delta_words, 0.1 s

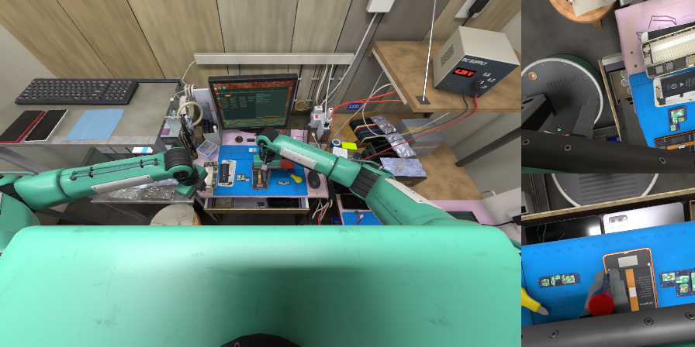R 28 703 378, 0 96 -28, -100 0 -3, 6. L -236 629 273, -1 100 0, 42 0 91, 27. Base. Head 0 60. Camera 765, 0 87 50, 100 0 0

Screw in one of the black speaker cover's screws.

R right 3 down 4 near 1 cw 29 tipright 1 close 6 L right 0 B500500500
